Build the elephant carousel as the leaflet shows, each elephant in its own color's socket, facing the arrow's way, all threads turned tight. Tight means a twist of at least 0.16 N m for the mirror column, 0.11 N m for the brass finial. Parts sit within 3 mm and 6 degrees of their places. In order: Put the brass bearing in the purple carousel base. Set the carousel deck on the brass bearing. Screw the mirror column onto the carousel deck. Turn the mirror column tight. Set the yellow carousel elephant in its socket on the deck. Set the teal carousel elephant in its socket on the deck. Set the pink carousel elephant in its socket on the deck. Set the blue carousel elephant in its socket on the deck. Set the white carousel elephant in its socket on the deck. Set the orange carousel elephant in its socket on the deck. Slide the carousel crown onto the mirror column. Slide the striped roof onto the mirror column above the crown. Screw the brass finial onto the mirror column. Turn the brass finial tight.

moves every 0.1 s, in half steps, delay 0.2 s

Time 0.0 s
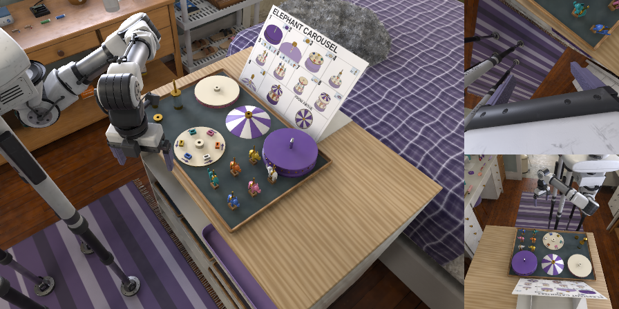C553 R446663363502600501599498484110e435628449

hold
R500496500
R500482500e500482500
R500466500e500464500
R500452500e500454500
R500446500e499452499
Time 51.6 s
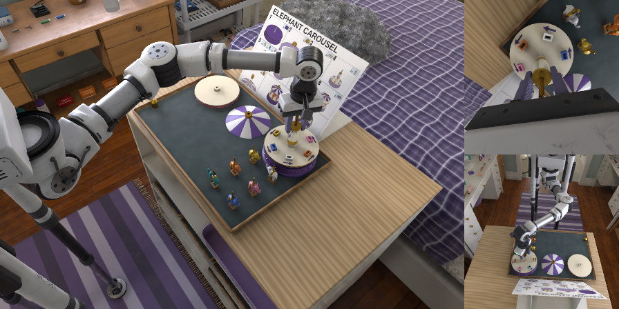C553 R545682410501600500401501489035e454630418

R500500503500612500500
R500500503500612500500
R500500503500612500500
R500500503500614500500
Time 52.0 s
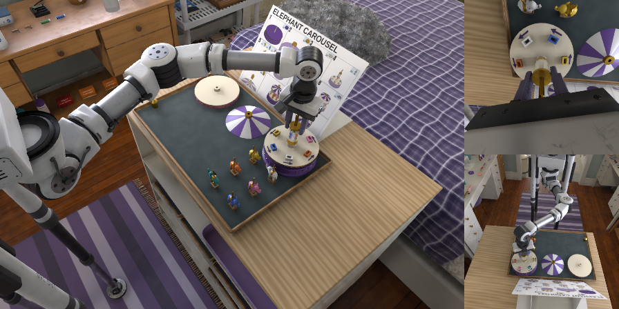C553 R545682410501600500425501566035e454631418

R500500503500606500500
R501500501500566500500
R501500501500524500500
hold
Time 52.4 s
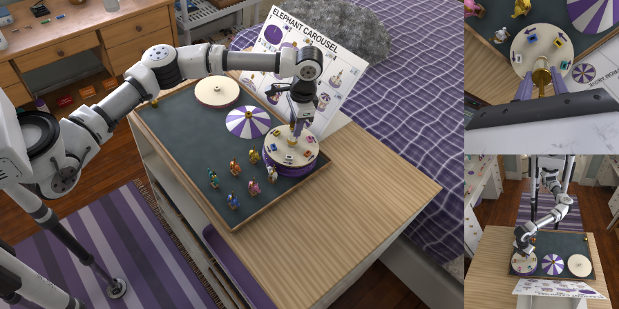C553 R545682410500600500492500600035e454632418

hold
R500500503500500500511
hold
hold
hold
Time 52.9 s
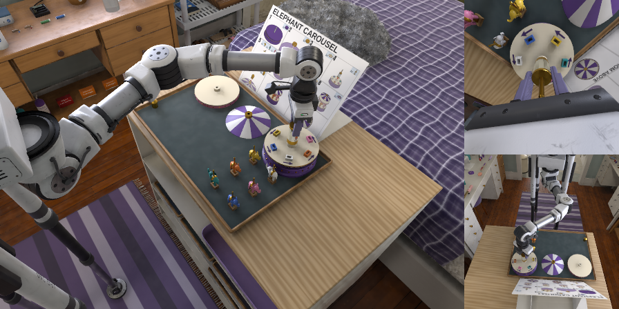C553 R545682410500600500497500600035e455632418

hold
hold
R501500499500492500500
R501500499500454500500
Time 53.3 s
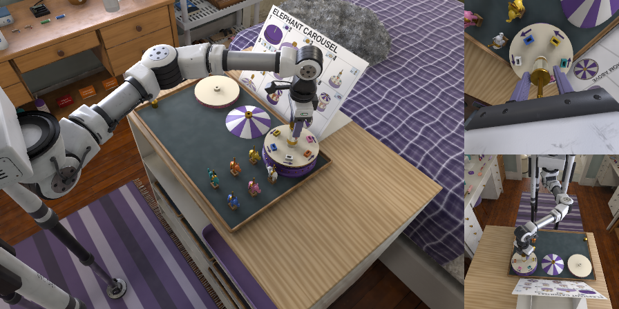C553 R545682410500600500497500600046e454632418

R500500500500412500500
R500500500500390500500
R500500500500386500500
R500500500500388500500e503502500
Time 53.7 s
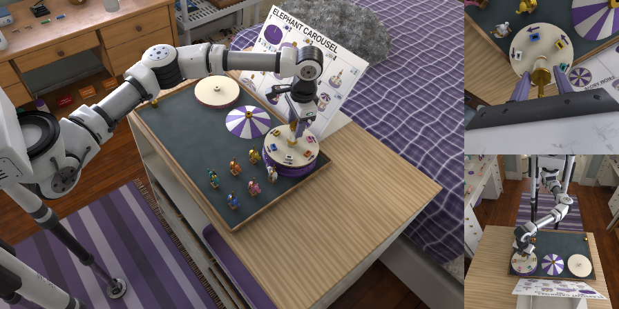C553 R545682410500600500465500594046e455632418

R500500500500388500500
R500500500500386500500
R500498500500386500500
R499500499500388500500
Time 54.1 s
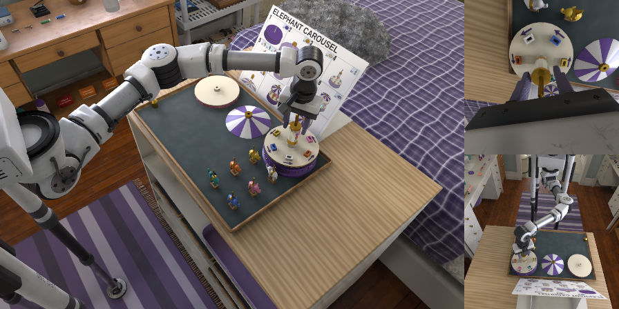C553 R545682410500600500407500537046e454632418

R499502499500388500500
R500500500500386500500
R501498501500386500500
R500500500500388500500
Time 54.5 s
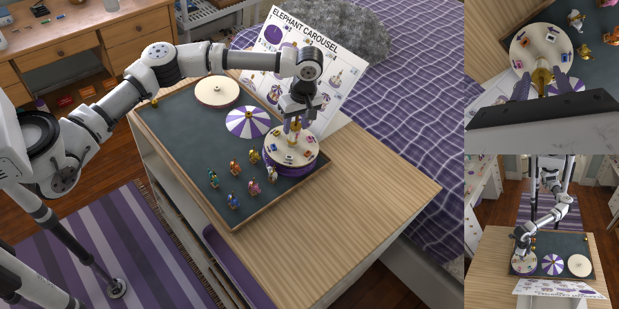C553 R545682410500600500410500456046e454630418

R500500500500388500500
R500500500500388500500
R500500500500386500500
R500500500500386500500
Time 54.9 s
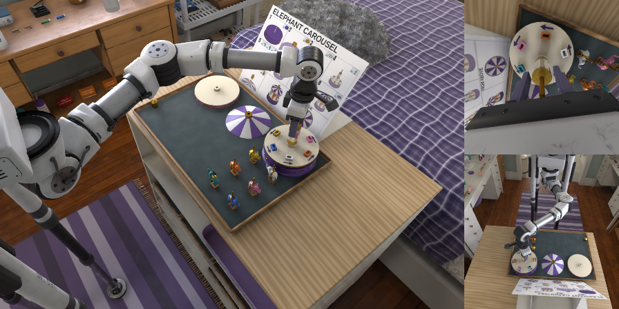C553 R545682410500600500472500404046e455629417

R500500500500388500500
R500500500500388500500
R500500500501386499500
R500500500501386499500
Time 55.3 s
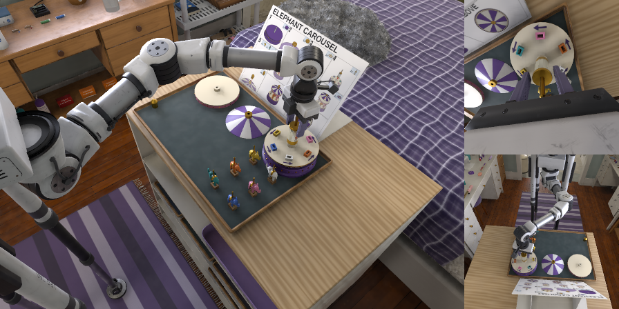C553 R545682410500600500552500415046e454627417

R500500500500388500500
R500498500499388501500
R500498500500388500500e501496499
R500500500500386500500
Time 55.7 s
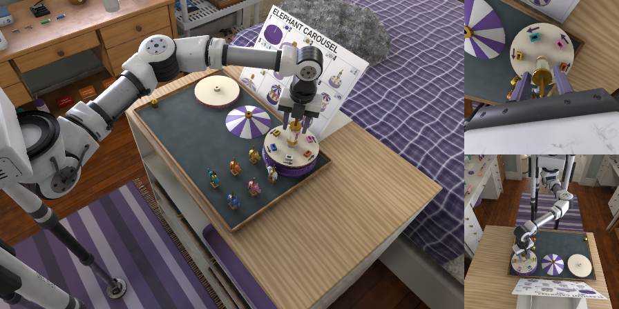C553 R545682410500600500598500481046e454625417

R500502500500386500500
R500500500500388500500
R500500500500396500500
R500500500500434500500
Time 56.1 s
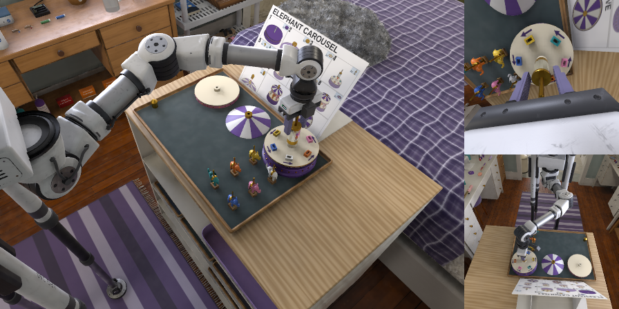C553 R545682410500600500580500560046e454623416

R500500500500474500500
hold
R500500500500500500460
R500500500500502500460
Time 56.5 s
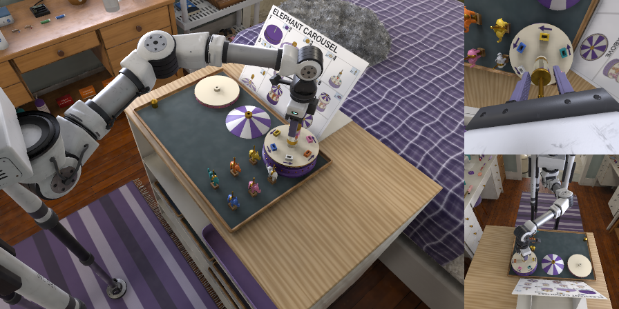C553 R545682410500600500541500591046e454622416

R500500500500502500460
R500500500500500500460
R501500501500500500490
R501500501500500500490
